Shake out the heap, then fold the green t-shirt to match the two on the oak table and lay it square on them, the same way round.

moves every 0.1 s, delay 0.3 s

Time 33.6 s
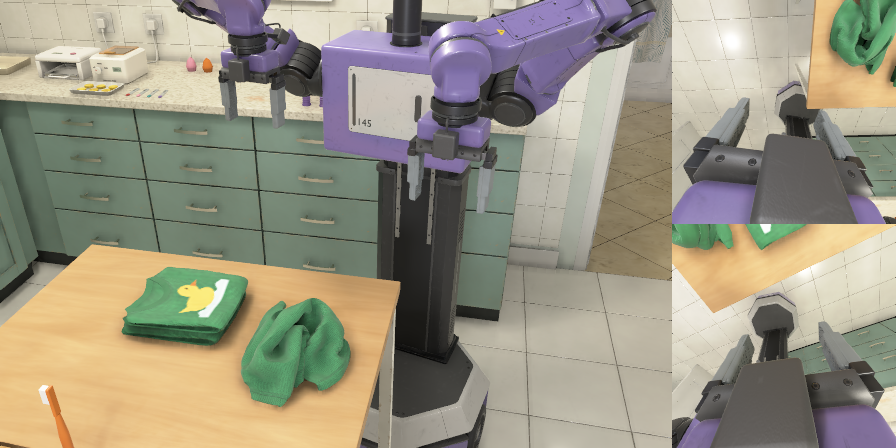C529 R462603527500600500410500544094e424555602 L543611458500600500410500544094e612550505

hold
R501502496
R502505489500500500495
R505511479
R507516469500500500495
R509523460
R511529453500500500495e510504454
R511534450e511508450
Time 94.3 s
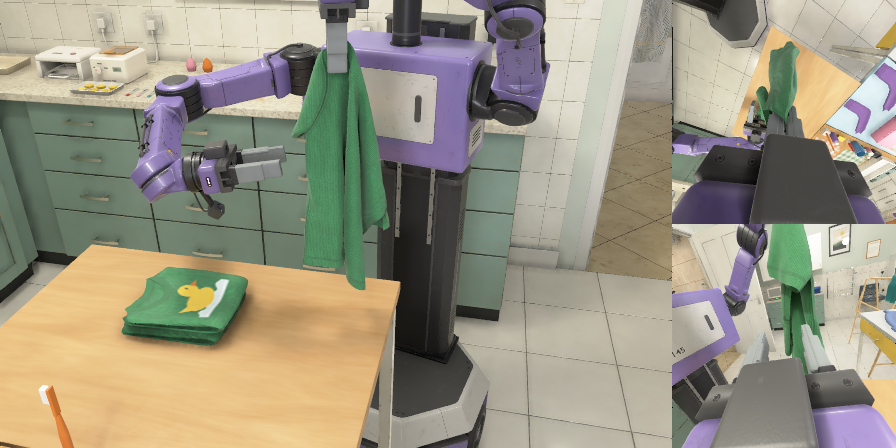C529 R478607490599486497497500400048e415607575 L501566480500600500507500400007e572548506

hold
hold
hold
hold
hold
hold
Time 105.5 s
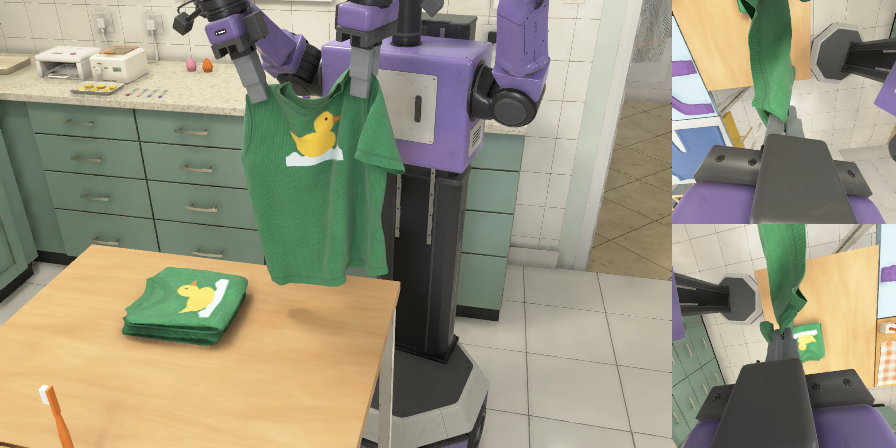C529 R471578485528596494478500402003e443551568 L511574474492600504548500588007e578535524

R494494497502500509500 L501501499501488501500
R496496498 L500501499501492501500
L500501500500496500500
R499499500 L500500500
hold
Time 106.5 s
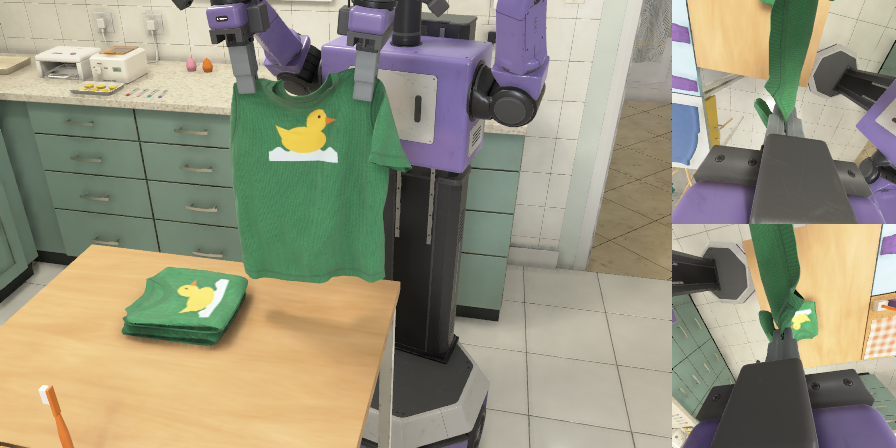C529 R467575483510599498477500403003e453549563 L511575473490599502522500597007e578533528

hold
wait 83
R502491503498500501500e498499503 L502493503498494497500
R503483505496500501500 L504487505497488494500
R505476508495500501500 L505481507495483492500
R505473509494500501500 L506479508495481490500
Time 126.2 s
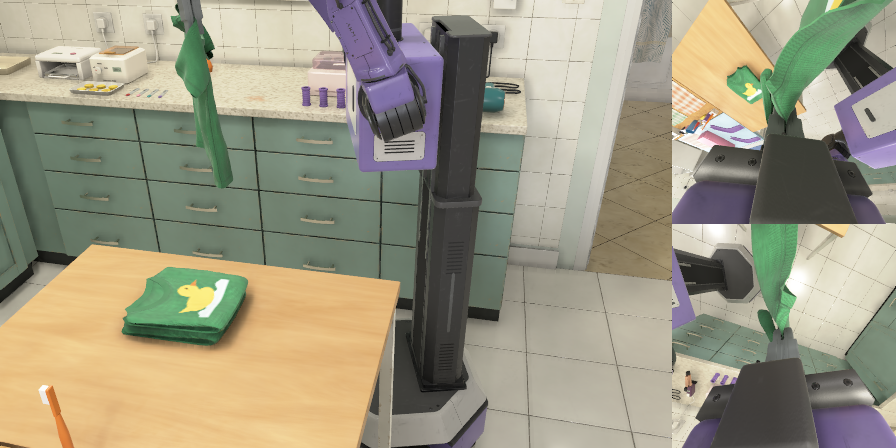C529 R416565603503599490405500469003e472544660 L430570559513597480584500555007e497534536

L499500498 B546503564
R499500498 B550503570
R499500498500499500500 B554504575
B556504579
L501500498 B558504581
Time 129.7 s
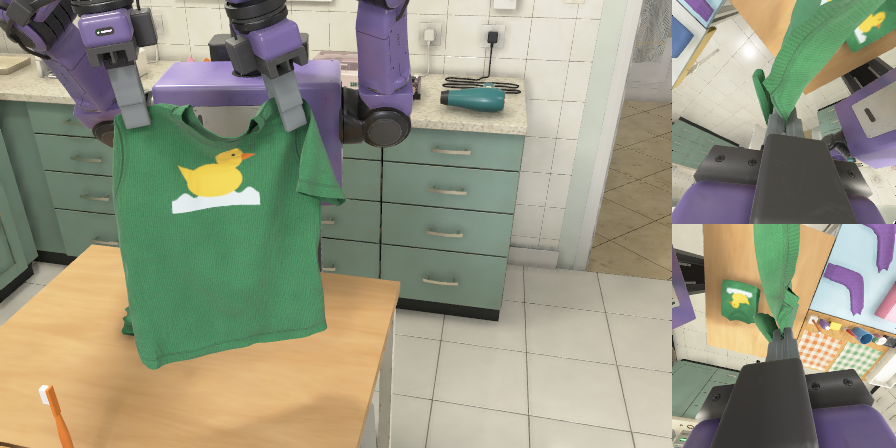C529 R443565424510599502523500403003e391544484 L488570434521597512452500588007e517534499

R497500500 L497500500500501500500
hold
hold
hold
hold
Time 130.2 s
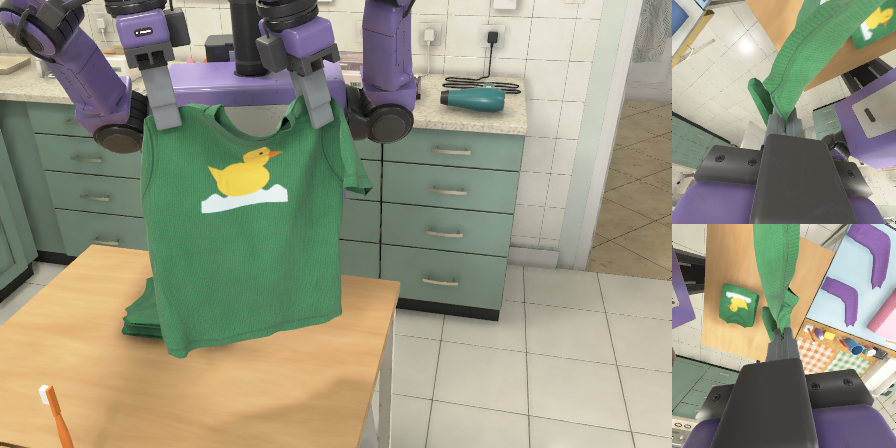C529 R452565423510599503531500405003e396544479 L496570437520597513446500584007e520534504

hold
hold
hold
B500500500
hold
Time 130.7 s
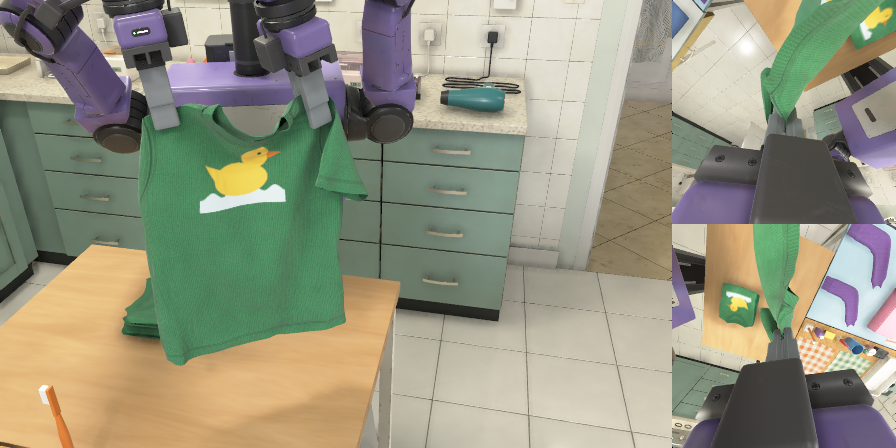C529 R452565423510599503530500405003e395544479 L496570437520597513447500585007e520534503

hold
hold
hold
hold
hold
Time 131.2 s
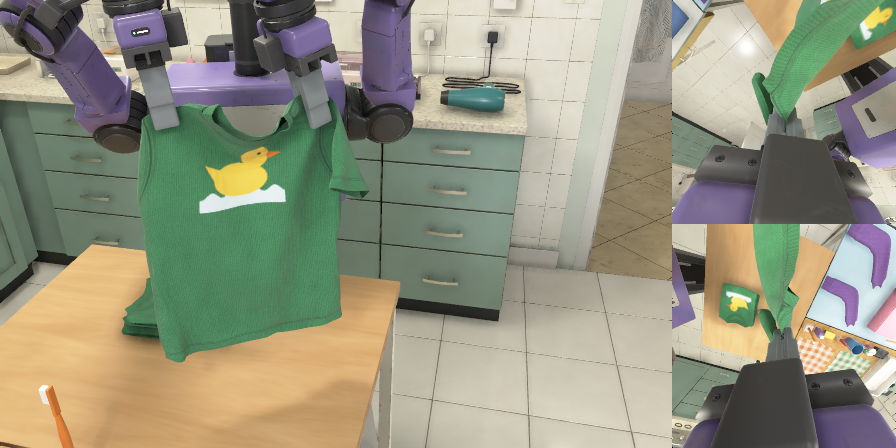C529 R451565423510599503530500405003e395544479 L496570437520597513447500585007e520534504

hold
hold
hold
hold
hold
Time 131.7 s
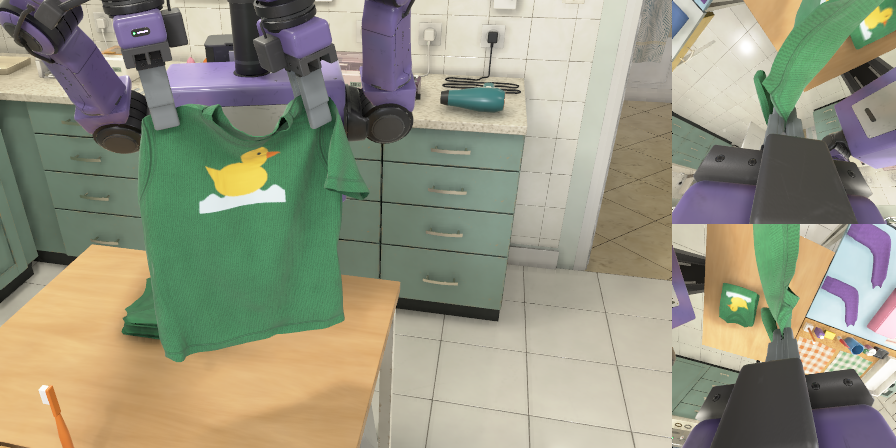C529 R451565423510599503530500405003e395544479 L496570437520597513447500585007e520534504

hold
hold
hold
hold
hold
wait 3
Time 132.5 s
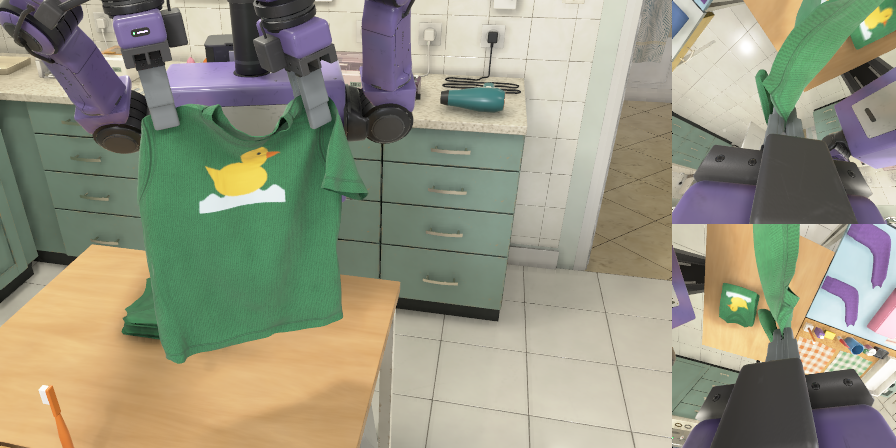C529 R451565423510599503530500405003e395544479 L496570437520597513447500585007e520534503

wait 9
R500500501
R501500504500501500500 L501500501500502500500
R502500508500503500500 L503500501499504501500
R504500515499505500500 L505500503499506501500
R505500521499506500500 L508500505498509502500
R507501527498508500500 L509501507498511502500
R508502532498510500500 L511502509498514503500
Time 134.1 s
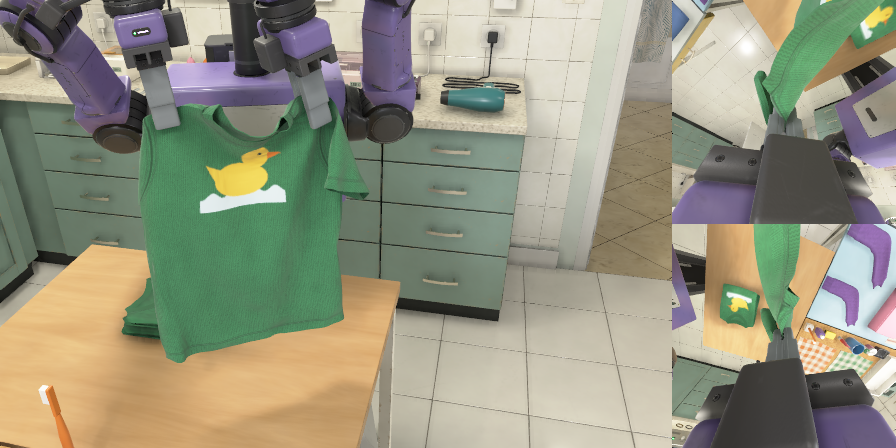C529 R452566423510599503529500404003e395543480 L496570437520597513448500585007e521534504

R509503535498511500500 L512503511498515503500e533498511
R509504536499511501500 L513504513498516503500e541501509
R510505536499511501500 L513504515497515503500e546505506
R510506536499511501500e488494517 L513505516497515503500e548509505
R510506536499512500500e487497513 L513506518497515503500e548512504
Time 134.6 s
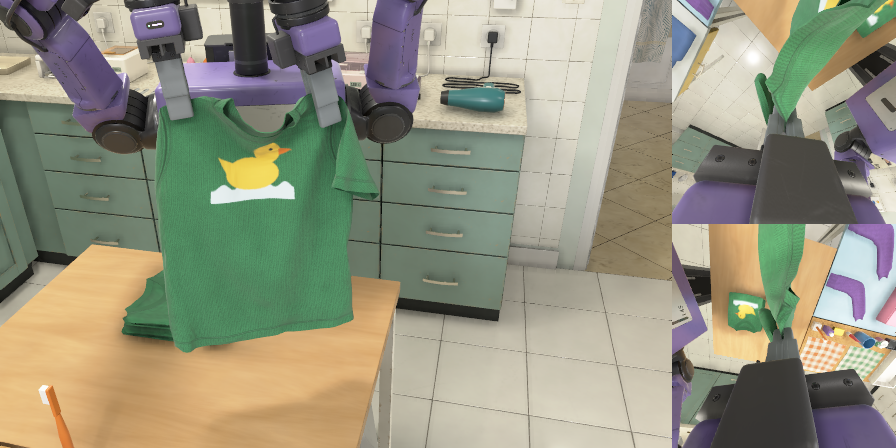C529 R454566433510599499518497402003e390539487 L499571439519598507461501592007e529533508

R510506537499512500500e486499508 L512506519498516503500e547515503
R510507537498512500500e487501505 L512507520498516503500e546518502
R510507538498511500500e488503501 L512507521498516503500e545521501
R511508538498511500500e490504498 L513508522498515503500e544523502
R511508538499511500500e492504496 L513508523498515503500e542525502
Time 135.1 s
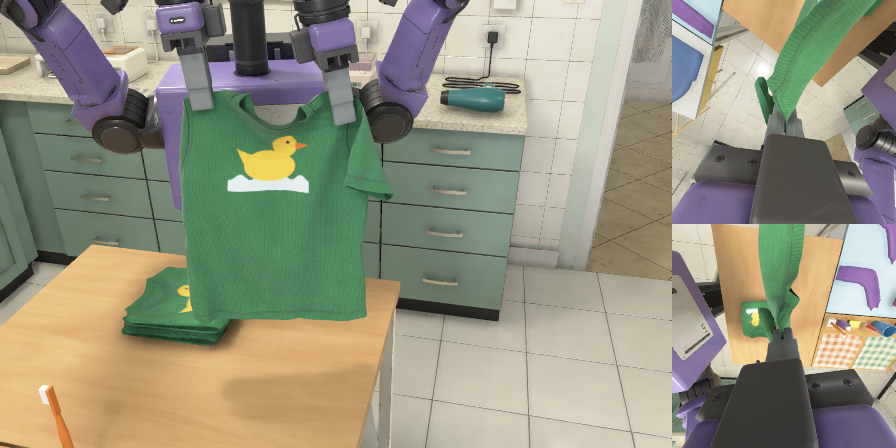C529 R458568446509600496505496400003e385536493 L504573445516599500479503598007e547536510

R511509538499512501500e495504495 L513508524498515503500
R511509538499511500500e497504495 L512509525498515503500
R511509538499510500500e500501499 L512509526498514503500e532523510
R512509539500508500500e501500499 L512510528499511502500e530523509
R512511540501505500500e503500497 L513511530501507501500e526521511
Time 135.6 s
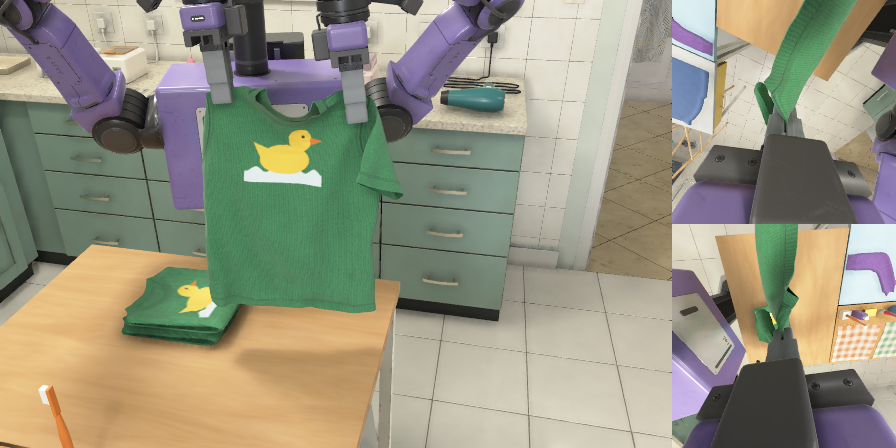C529 R462571461508599492489493401003e381538493 L509576453511599494500506600007e564545511

R513513540503503500500e504500498 L514513533503504500500e522518514
R513515540e505498501 L514515536e521519514
R513517541504501499500 L513517539504501499500e521520514
R513518542504500499500e506497501 L513518542504500499500e522523513
R513520542504500499500e508501494 L513519543504500499500e521524514
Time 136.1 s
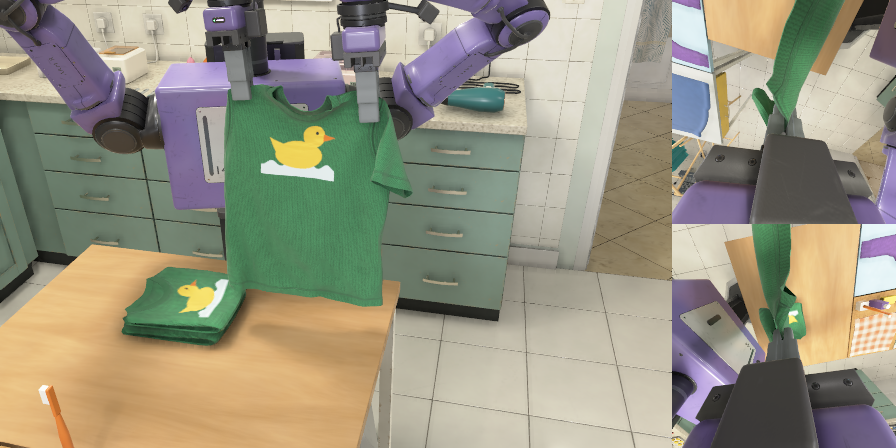C529 R467575477507599491478492403003e381538492 L514581465507599491515507599007e575553515

R513519538504500499500e509502493 L513519541504500499500e519525513
R512518534e510501495 L512518538504500499500e517523512
R509514528503500499500 L509515531e513519510
R507511522 L507511524e510516507
L504506515
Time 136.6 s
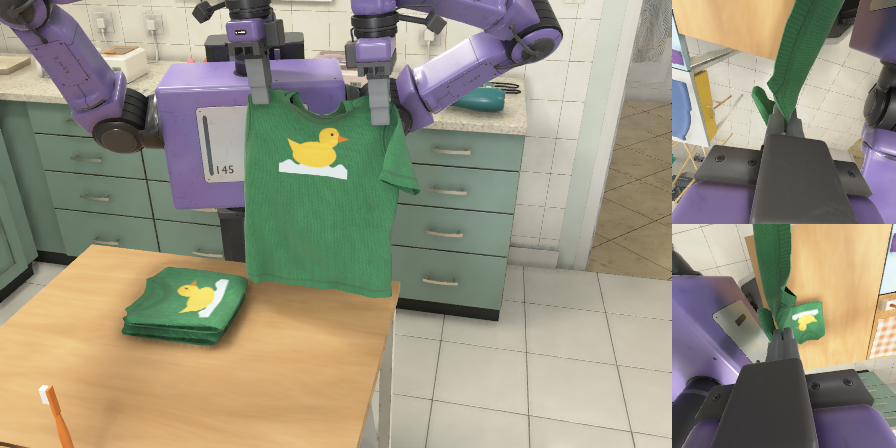C529 R471582492508600495477497403003e384537492 L518587480508600495516504599007e584562521

R502504507 L502503508
R500501502 L500501503
hold
hold
hold
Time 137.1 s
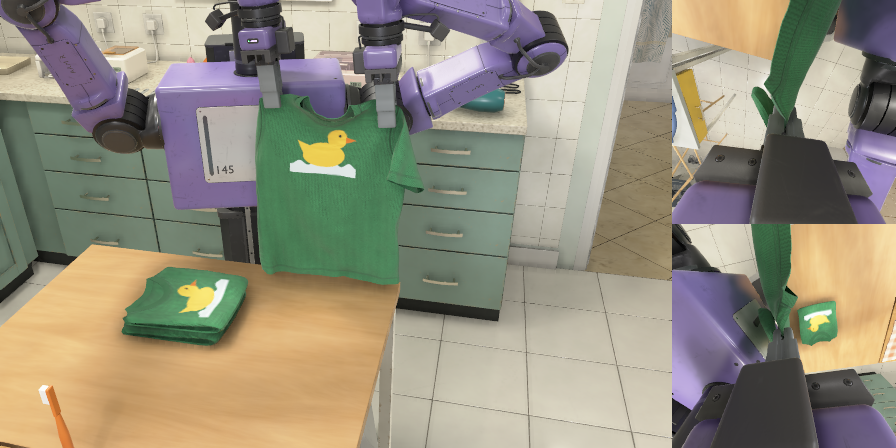C529 R474587501508600498477500403003e387537492 L522592490508600498516501599007e588568524

R500500500 L500500500
hold
hold
hold
hold
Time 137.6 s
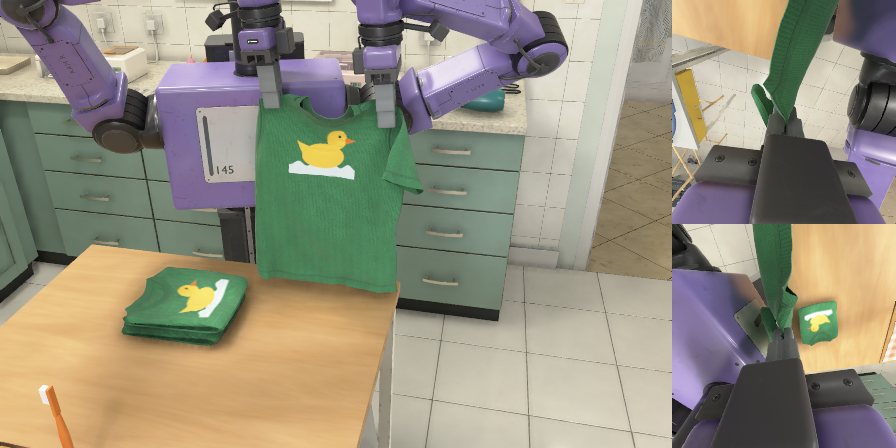C529 R474587502508600498477500403003e387537492 L522592490508600498516500599007e588568524

hold
hold
hold
hold
hold
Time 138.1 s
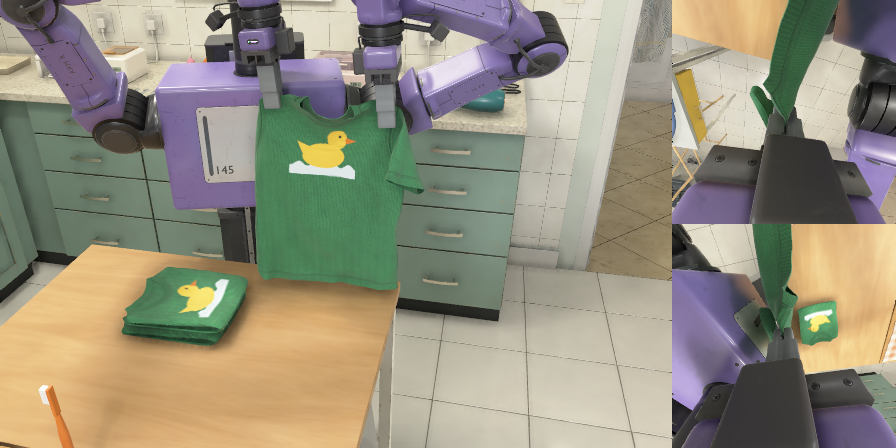C529 R474587502508600498477500403003e387537492 L522592490508600498516500599007e588568524

hold
hold
hold
hold
hold
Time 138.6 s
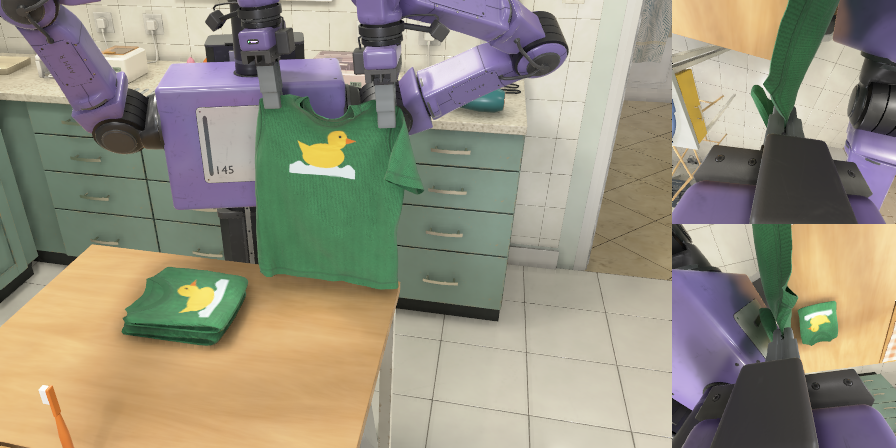C529 R474587502508600498477500403003e387537492 L522592490508600498516500599007e588568524

hold
hold
hold
hold
hold
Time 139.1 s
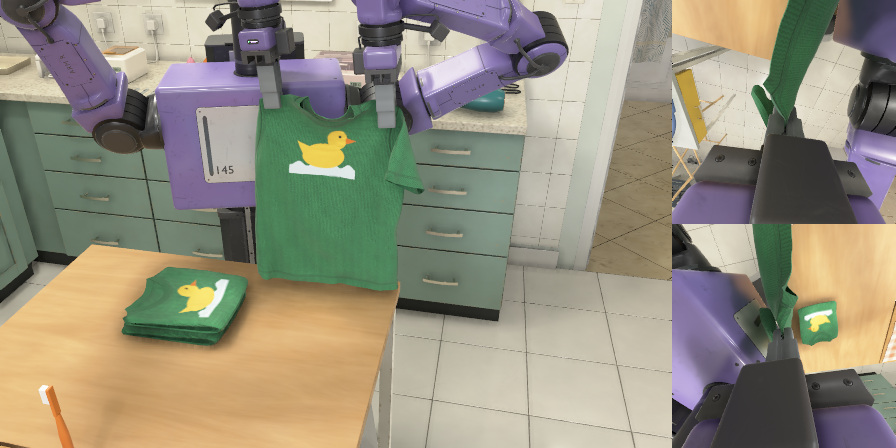C529 R474587502508600498477500403003e387537492 L522592490508600498516500599007e588568524

hold
hold
hold
hold
hold
hold
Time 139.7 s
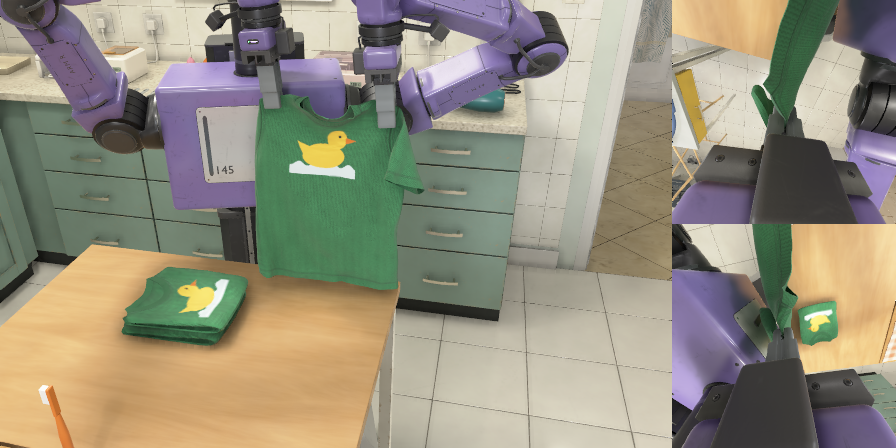C529 R474587502508600498477500403003e387537492 L522592490508600498516500599007e588568524

hold
R499503498 L499503498
R498507495 L498507495
R497513490 L497513490
R496518485 L496518486
R495523480 L495524481
R494527476 L495527478
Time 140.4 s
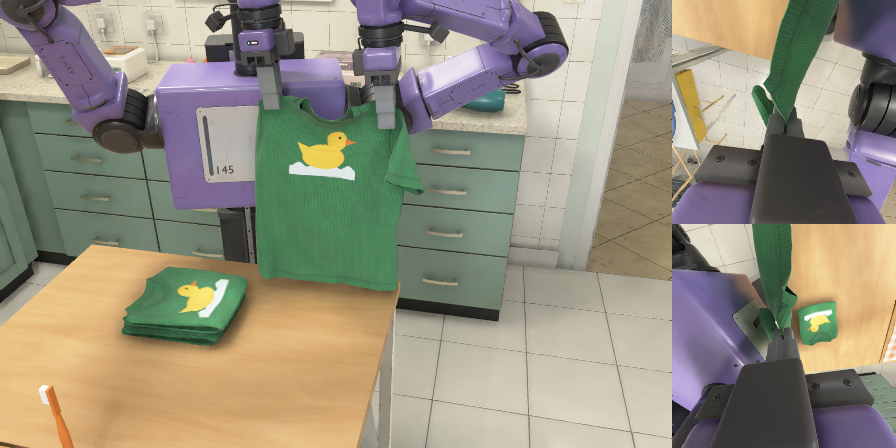C529 R474588501508600498477500403003e387537491 L521593490508600498516500599007e588569524

R494528474501500500500 L495528475501500500500
R494529473502500499500e493516480 L495528474502500499500
R495528472503500499500e493517478 L495528473502500499500
R495528472503500499500e494518478 L495527473503500499500
R496527471503500499500e494518480 L496526472
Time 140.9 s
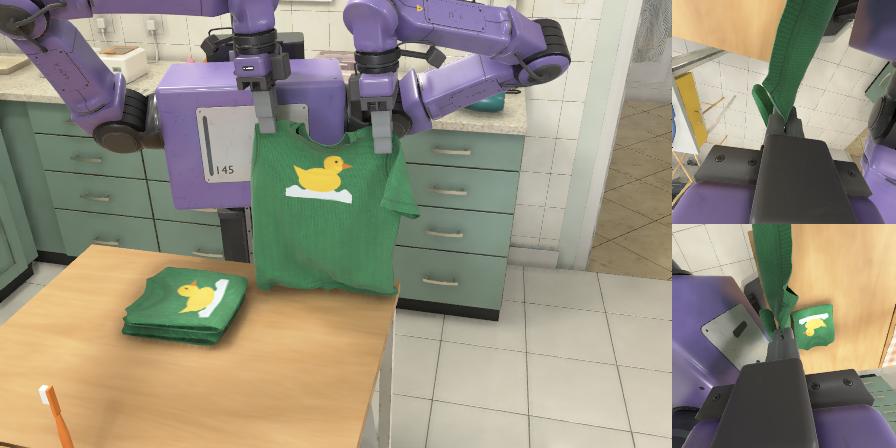C529 R473595495508600498477500403003e384540487 L520600484508600499516500599007e588570518

R496526471503500499500e495518481 L497526472503500500500
R496526470503500499500e495518482 L497526471503500499500
R496525470503501499500e496518482 L497526471503500499500
R496526470503501499500e496519482 L497526471503500499500
R497526470503500499500e497520483 L497525471503500499500
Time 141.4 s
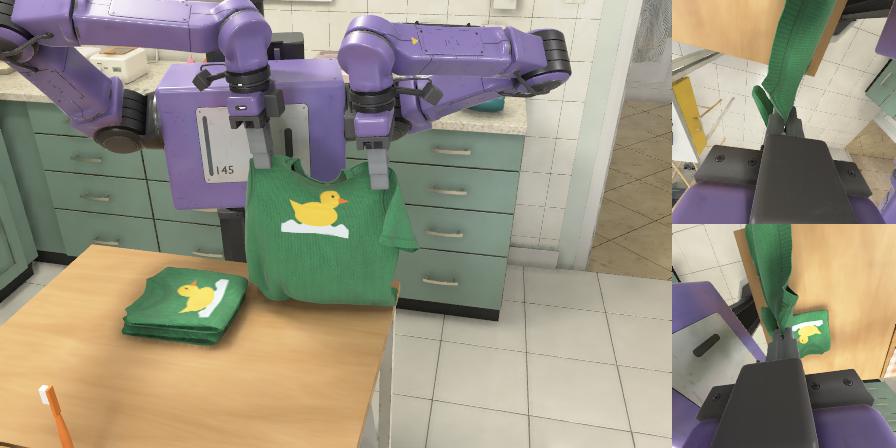C529 R471606484510600502477504403003e382547478 L518611473510599503516496599007e586572510

R498526470504500499500e498520483 L498525471503500499500
R498526470504500499500e499521483 L499525471503500499500
R498526470504500499500e500521484 L500526472504500499500
R499526471504500499500e500521484 L500526472504500499500
R499526470504500499500e501521485 L500526472504500499500
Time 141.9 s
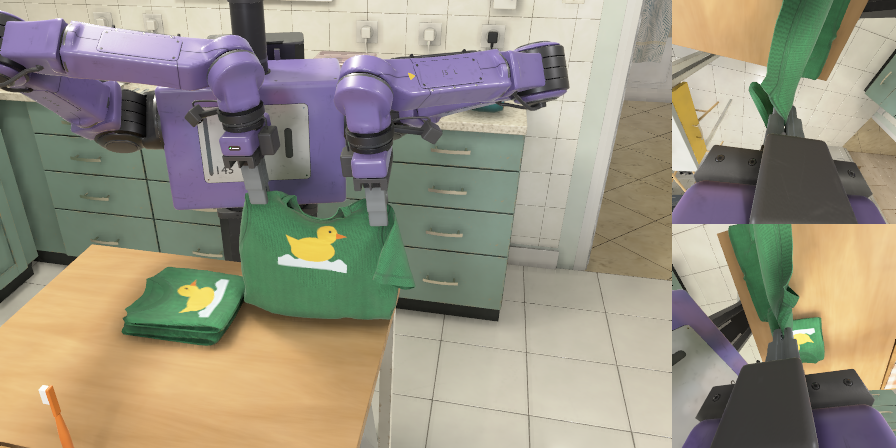C529 R470617471511599507477509403003e381555471 L517622461511599508516490598007e582575500

R499526470504500499500e502522485 L500525472504500499500
R499526470504500499500 L499526472504500499500
R499526470504500499500 L499525472504500499500
R498526471504500499500 L498525472504500499500e486515478
R497526471505500499500 L498525472504500499500
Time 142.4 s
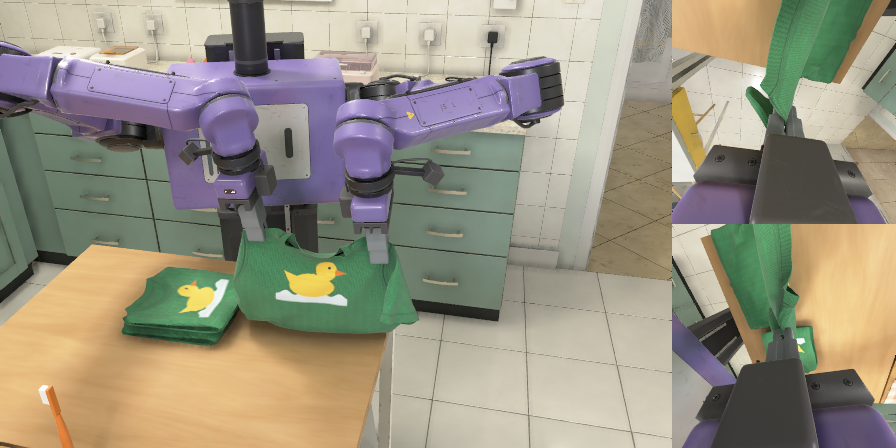C529 R469627459512598513477515404003e381563465 L517632450512598514515484598007e578578492

R497526471505500498500 L497525472504501499500
R496527471505501498500 L497525472504500499500
R496527471505501498500e503526489 L496525473505500499500
R495526472505500499500 L495525474505500499500
R495524474505500499500 L495523476505500499500
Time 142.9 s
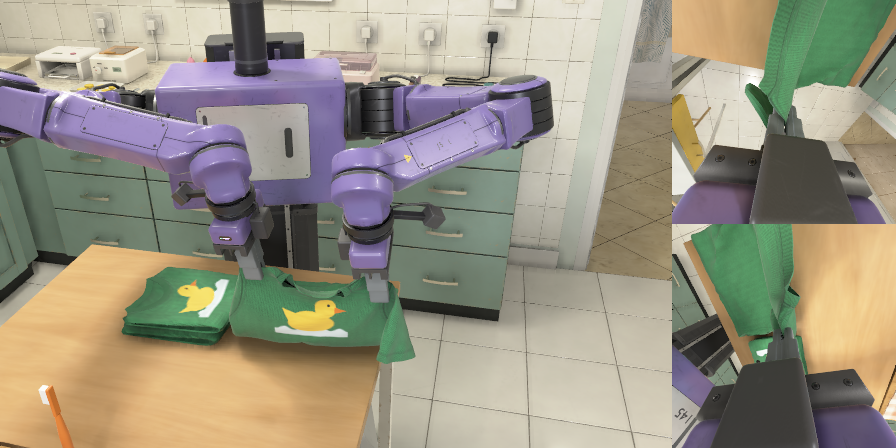C529 R469637447513597519478522405003e382571460 L517642439514597520515478596007e572583483

R495522477504500499500 L496520478504500499500
R496518481503500499500 L497516482503500499500
R496513486502500499500 L497512487
L498508492
R499503496
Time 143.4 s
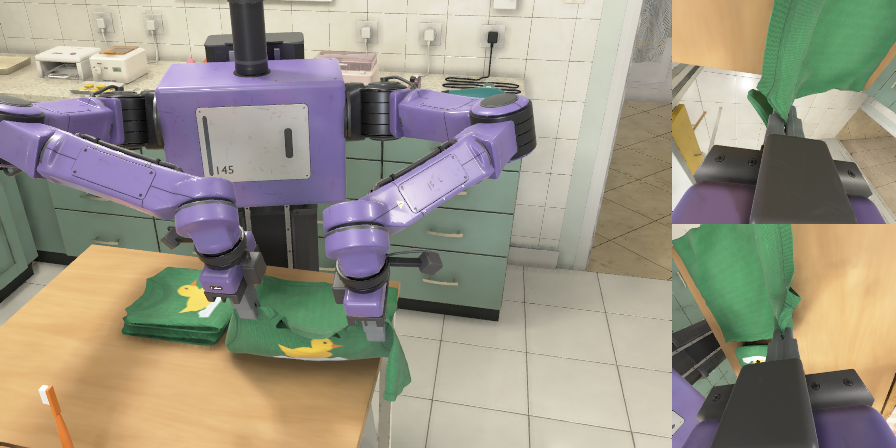C529 R467647437515595526478529407002e384580456 L515651429515595527515471595007e564588475

hold
hold
R500500500
hold
L500500500501500500500
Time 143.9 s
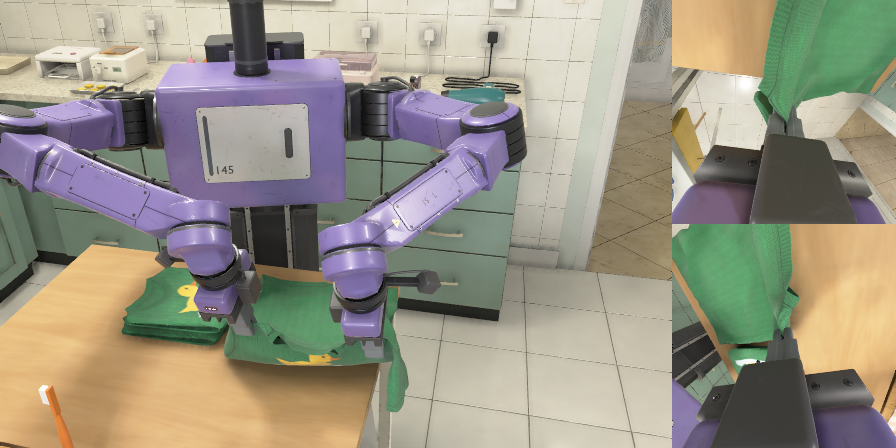C529 R466651433516595528478531407002e385583456 L515655425516595528515470594007e561590472

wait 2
R498502498501500500500 L498502499
R495505496502500500500 L496504497501500501500
R492509493503500501500 L492508494502499501500
R488513490504500501500 L489511491504499502500
R486516487504499501500 L486515488505499502500
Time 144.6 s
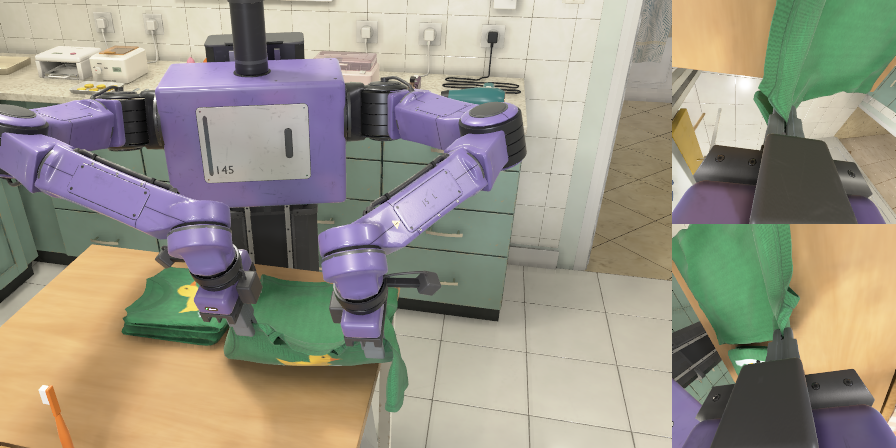C529 R466651433516595528478531407002e385583455 L514655425516595529515469594007e560590472

R484519485505499501500 L485517486505499502500e477516488
R483521484505499501500 L484519485505499503500
R483523483506499501500 L484519485505499503500
R483523483506499501500 L485520485505499503500
R484524484505499502500 L485520485505500502500
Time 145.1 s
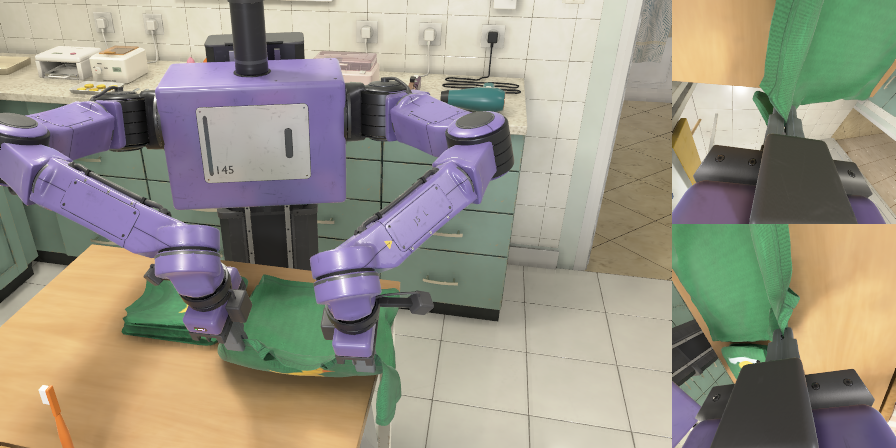C529 R462656429515593533479535409002e385586455 L511659421513593534514465592007e554593468

R485524484504499502500 L486520485504502502500
R485524484504499502500 L487520485504503501500
R487523485504499501500 L489518486504504501500
R489521487503499501500e509519497 L490516488503503501500
R491518489502499501500 L492513490502503501500
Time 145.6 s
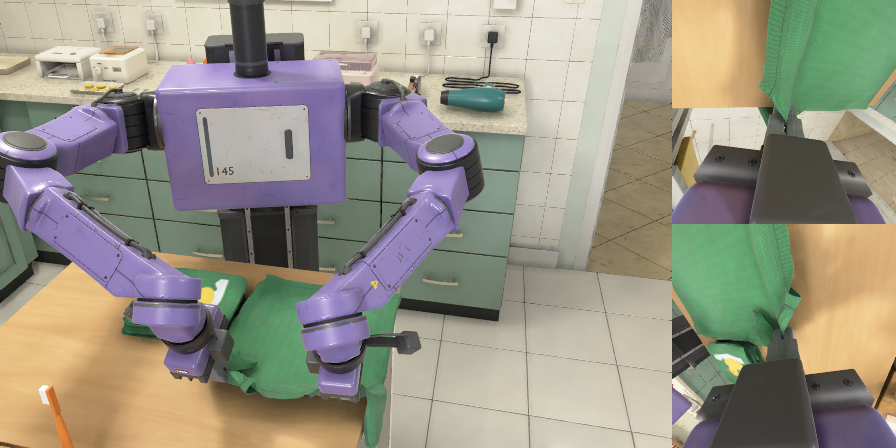C529 R456664423513591539479541411002e387593453 L505666416510591540515459590007e542600463

R493513492 L494510493501502501500
R496508495501500500500
L499503498
hold
hold
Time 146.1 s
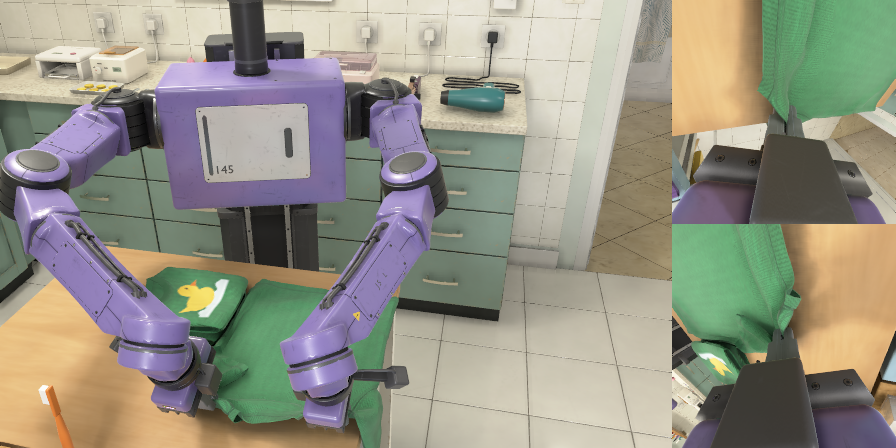C529 R452672417511589543479545413002e391600452 L501672411510589544519455587007e529606461

hold
hold
R500500500500500500521 L500500500501500500517
hold
R500499500500500500513 L500499500500500500519
L500498500500500500500
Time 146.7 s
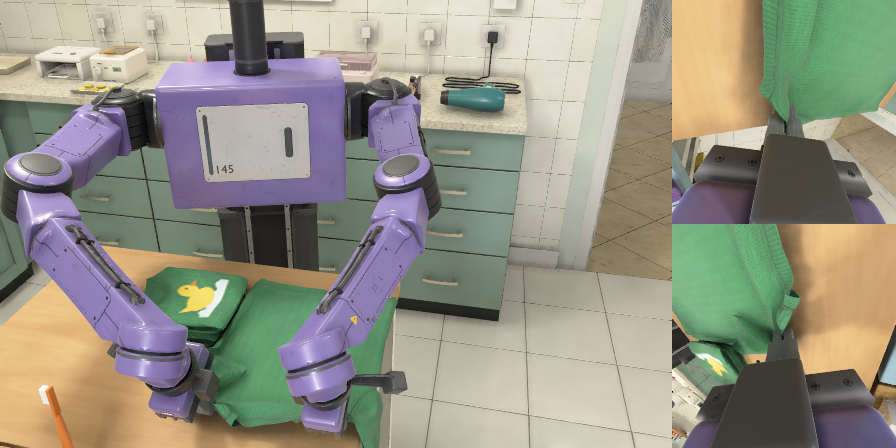C529 R451674417511589544479545413003e391600452 L501674410510589544520455587007e528607461

R500498500 L500497500
R499495498499500500500 L499495497499500500500
R498491494498500501500 L498491494497500500503
R497484488494500502500 L496485488494500501500
R496478484490500502505 L496478484490500502503e511490500
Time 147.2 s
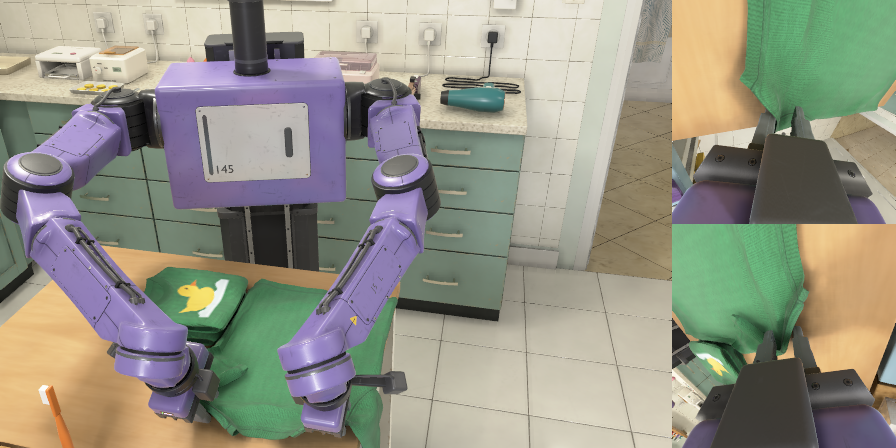C529 R451673416511589544479545413026e391600452 L501673410510589544520455587026e527607461

R497471484487500502500 L497472484487500504500e522483500
R497466487485500502508 L498466486486500505503e531479503
R498462494485500500500 L500462491486500506500
R498460502485501498504e471472511 L502461495487500506503
R498458510485501497500e466473514 L504460500488500506500
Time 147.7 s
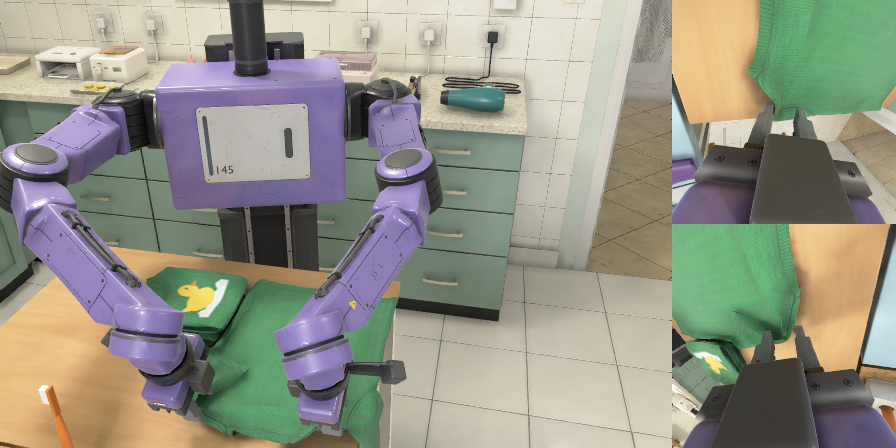C529 R450669413509592538479539410031e390596452 L500669406509592538521461590032e529604461

R497456517486501497503 L505459504488499506504
R497455524486501496500 L507458508488499507500
R497455531487501496500 L509459512489499507500
R497457536487501496500 L511461516490500506500
R498461539489501497504e469478525 L512465518491500506503
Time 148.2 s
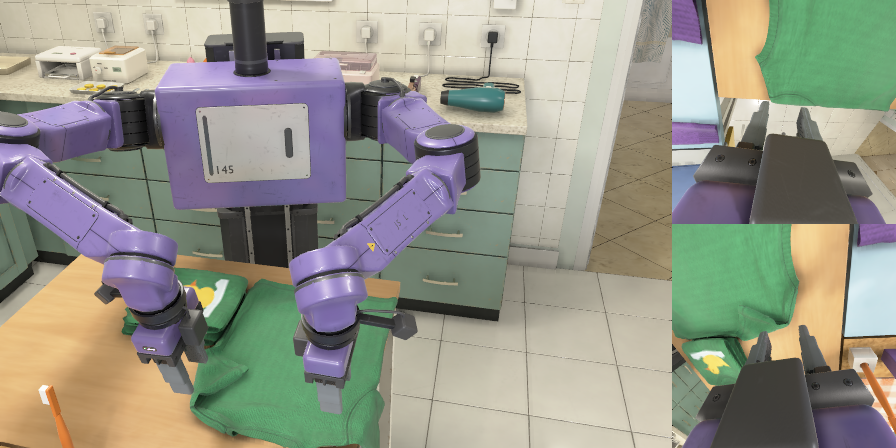C529 R449652413511598517478519404041e379584456 L500653403502598519523481595042e544595464

R498468535491501498500e474484522 L511471517493500504500
R499476529494500498500 L509478515494500503500
R499485519497500499500
L503494505
L501498502500500501500
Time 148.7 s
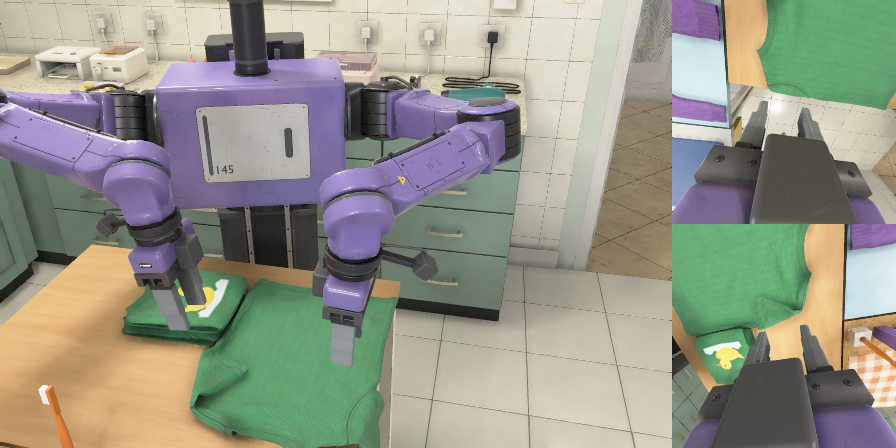C529 R448636426516599499477503403045e366574466 L504638409493600505523497597045e560587472

R500500501500500500500
R500500500
hold
L500500500
hold
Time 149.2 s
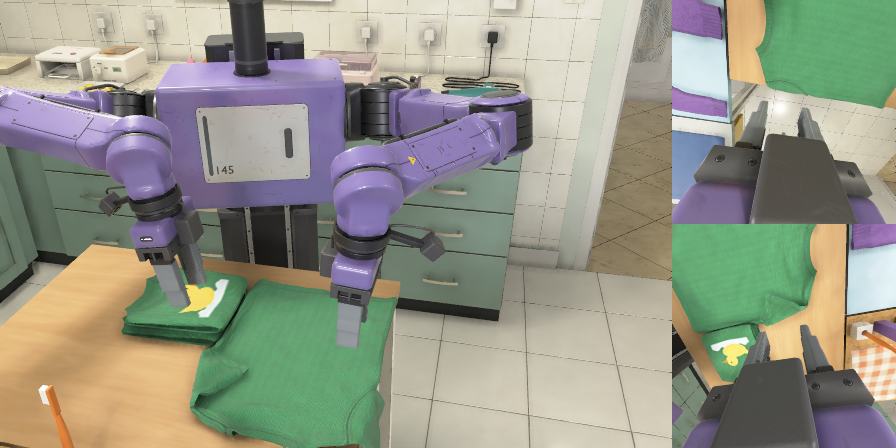C529 R448632430517598496477500403045e363572469 L506635411492600502523500597045e564586475

R500501500e500497499 Le500499499
Re500495498 L500501500e501497499
Re500492497 Le501494499
Re500490497 Le502491499
Re500488496 Le502489499
Re500486496 Le502487499
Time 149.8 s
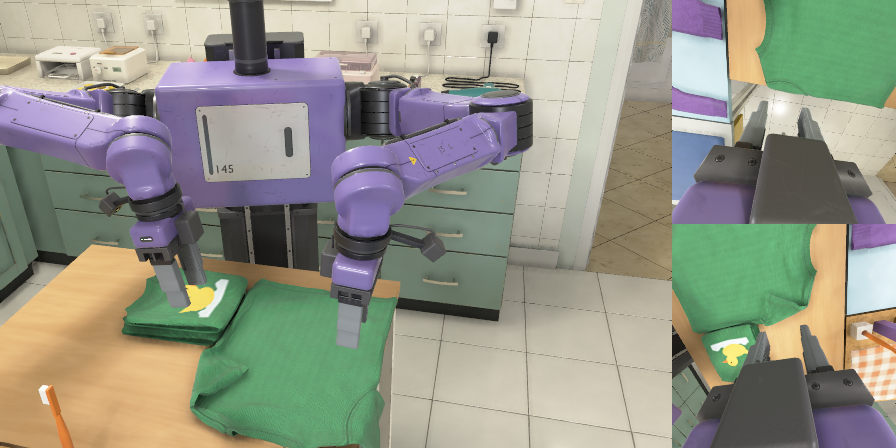C529 R448632430517598496477500403045e363572468 L506635411491600502523500597045e564586475

Re500485495 Le502487499
Re500484495 Le501486499
Re500484495 Le501485499
Re501484495 Le501485499
Re501484495 Le500485499
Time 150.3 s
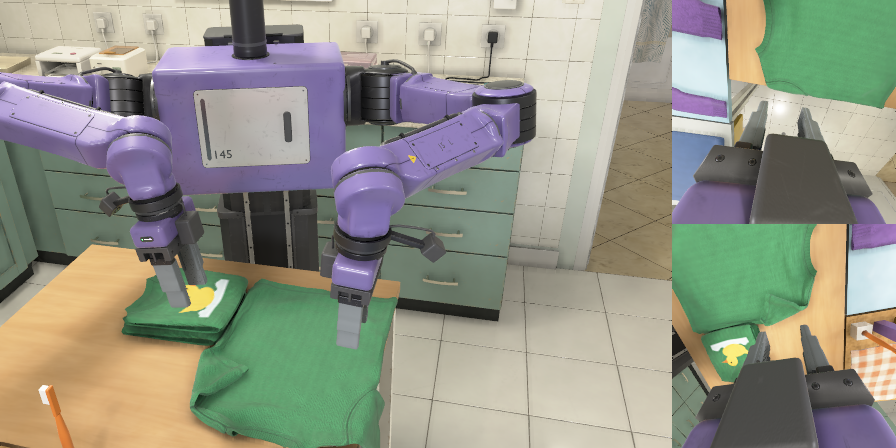C529 R448632430517598496477500403045e363567467 L506635411491600502523500597045e564582475

Re501484495 L500500500e500486499
Re501485495 Le500486499
R500499500e501487496 Le500488499
Re501489497 L500499500e500490499
Le500492500
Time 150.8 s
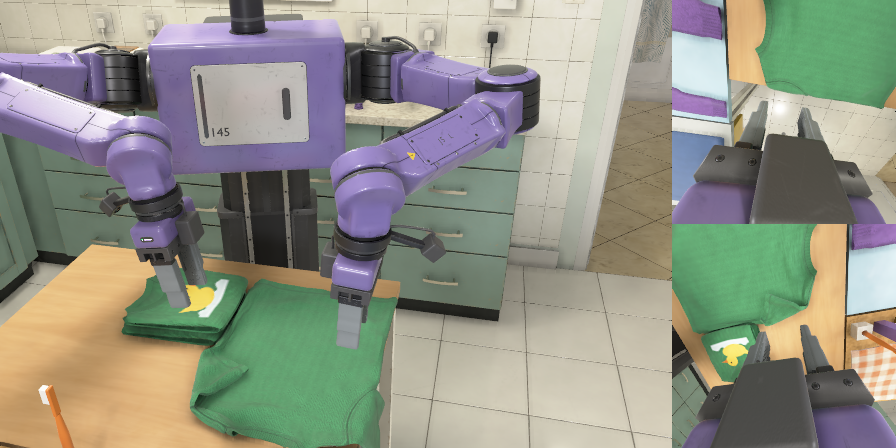C529 R448632430517599496477500403045e363561465 L506635411491600502523500597045e565576474

Re501494499 Le500495500
hold
hold
hold
hold
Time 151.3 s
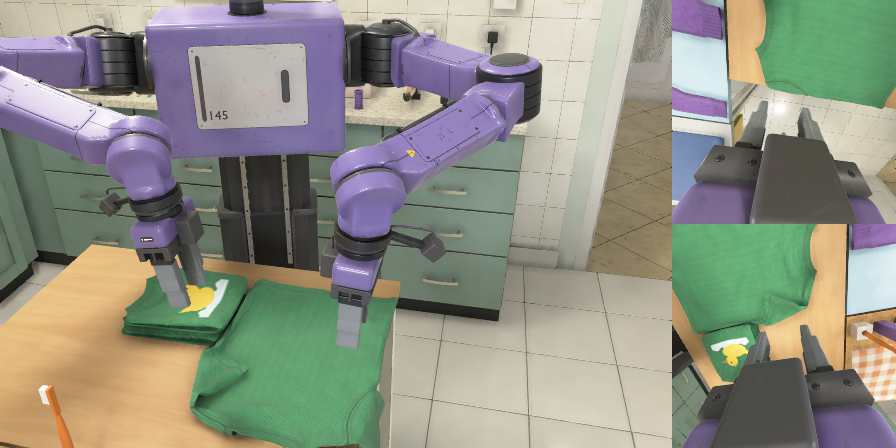C529 R448632430517598496477500403045e364557464 L506635411491600502523500597045e565572474

R501501500500498500500 L501500506500497500500
R502503501500496501500 L502501514500494499500
R503505502500493502500 L504503524500490499500
R504507502500490502500 L505504533500486498500
R505510503500487503500 L505505542500482498500e523496519
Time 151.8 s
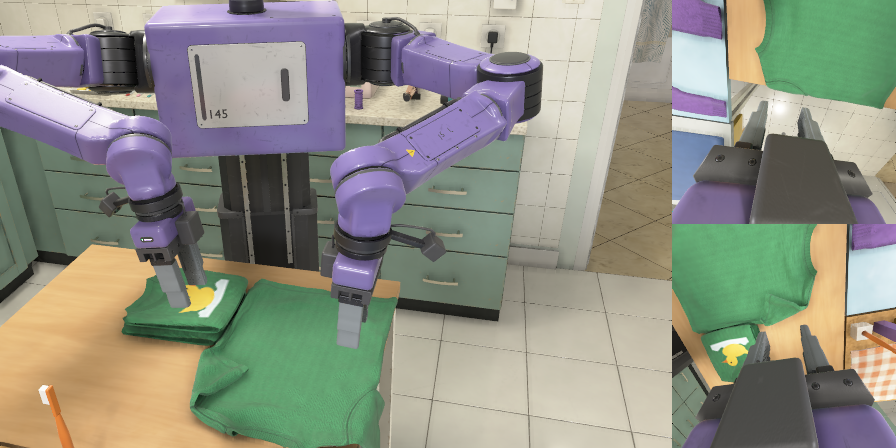C529 R448632430517598496477500403045e364556464 L506635412491600502523500597045e565572474

R506512503500486503500 L504507550501479498500e525496522
R506514503500484504500 L502508553501478498500e522496521
R506514502499484504500 L500509554501477497500e519496519
R506514503499483504500 L497510553501477497500
R506514503499483503500 L494511553501476497500
